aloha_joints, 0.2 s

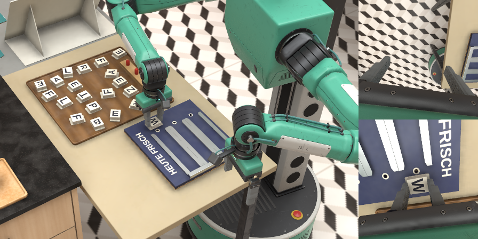R joints 81 14 -89 103 -99 90 -13, 489 43 50, -1 1 -100, 98 20 0, 37. L joints 141 84 -123 107 100 -106 23, 453 530 252, -1 0 -100, 0 -100 0, 110. Torso joints 582. Base. Camera 1032 1350 1421, -32 -65 -69, -91 40 4
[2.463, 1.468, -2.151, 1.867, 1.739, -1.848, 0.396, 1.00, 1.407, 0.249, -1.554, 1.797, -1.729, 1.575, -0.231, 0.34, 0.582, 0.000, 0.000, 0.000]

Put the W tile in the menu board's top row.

[2.463, 1.468, -2.151, 1.867, 1.739, -1.848, 0.396, 1.00, 1.397, 0.235, -1.564, 1.787, -1.741, 1.566, -0.226, 0.26, 0.582, 0.000, 0.000, 0.000]
